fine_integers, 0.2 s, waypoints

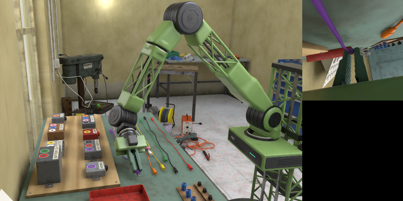R 764 375 876, -15 82 -55, -98 -20 -3, 10. Base. Camera 882 1216 1374, -18 -95 -27, -98 18 2
76449,37543,87588,-18133,14531,9428,996,0,0,0

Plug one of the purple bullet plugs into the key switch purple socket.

78541,35433,91023,-21101,13578,7034,5,0,41,0
